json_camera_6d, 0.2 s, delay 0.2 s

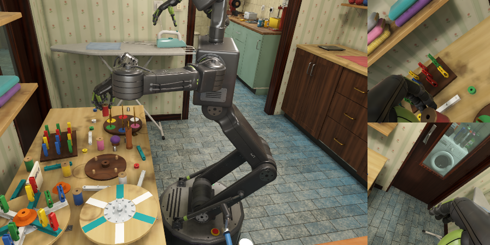R -105 -555 1464, -5 87 48, -100 -8 3, 96, tips 15 -12 123, 21 106 124, 4 106 125, -13 107 122, -28 104 102. L -340 -70 1127, -6 88 48, 96 -8 26, 22, tips 16 -29 124, 24 -66 125, 6 -65 125, -10 -43 56, -22 -42 51. Base. Camera 1437, 5 -87 -49
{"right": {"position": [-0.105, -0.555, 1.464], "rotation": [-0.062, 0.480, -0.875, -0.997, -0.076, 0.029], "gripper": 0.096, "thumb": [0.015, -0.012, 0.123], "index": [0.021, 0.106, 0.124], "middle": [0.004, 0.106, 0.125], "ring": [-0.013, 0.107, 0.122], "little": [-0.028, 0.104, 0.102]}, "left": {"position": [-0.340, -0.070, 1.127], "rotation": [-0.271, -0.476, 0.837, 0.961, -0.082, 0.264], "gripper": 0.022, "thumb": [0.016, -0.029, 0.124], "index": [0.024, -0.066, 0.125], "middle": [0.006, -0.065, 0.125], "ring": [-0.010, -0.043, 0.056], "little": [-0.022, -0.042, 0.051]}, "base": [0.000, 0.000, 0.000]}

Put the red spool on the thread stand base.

{"right": {"position": [-0.105, -0.555, 1.464], "rotation": [-0.062, 0.480, -0.875, -0.997, -0.075, 0.029], "gripper": 0.096, "thumb": [0.015, -0.012, 0.123], "index": [0.021, 0.106, 0.124], "middle": [0.004, 0.106, 0.125], "ring": [-0.013, 0.107, 0.122], "little": [-0.028, 0.104, 0.102]}, "left": {"position": [-0.319, -0.122, 1.203], "rotation": [0.025, -0.483, 0.875, 0.998, 0.060, 0.004], "gripper": 0.007, "thumb": [0.016, -0.038, 0.122], "index": [0.023, -0.063, 0.124], "middle": [0.006, -0.059, 0.123], "ring": [-0.010, -0.043, 0.055], "little": [-0.022, -0.042, 0.051]}, "base": [0.000, 0.000, 0.000]}
